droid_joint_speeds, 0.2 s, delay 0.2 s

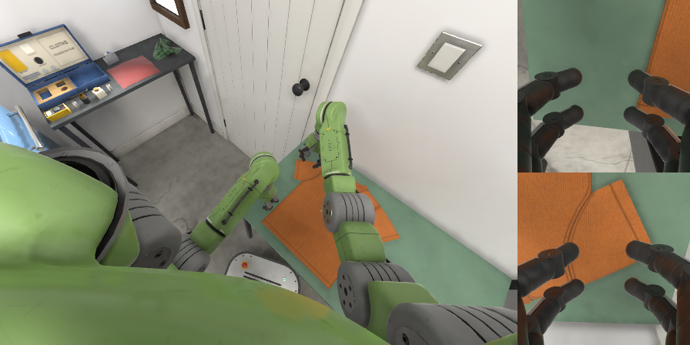R joints -15 20 39 41 135 126 84, 589 -58 878, -1 0 -100, 40 92 -1, 38, tips 18 -27 146, 18 26 147, -18 26 147, -18 -26 147. L joints -21 -45 75 71 44 -126 134, 365 93 845, 0 1 -100, -36 -93 -1, 37, tips 18 27 147, 18 -26 147, -18 -26 147, -18 27 147. Torso joints 735. Base. Camera 96 20 1564, 46 15 -87, 30 -95 0

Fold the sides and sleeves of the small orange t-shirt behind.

[0.00, 0.28, -0.37, -0.13, 0.19, -0.34, 0.32, 0.68, 0.000, 0.000, 0.000, 0.000, 0.000, 0.000, 0.000, 0.000, 0.000, 0.000, 0.000, 0.000, -0.38, -0.11, -0.03, 0.08, -0.10, 0.15, 0.12, 0.69, 0.000, 0.000, 0.000, 0.000, 0.000, 0.000, 0.000, 0.000, 0.000, 0.000, 0.000, 0.000, 0.000, 0.000, 0.000, 0.00]
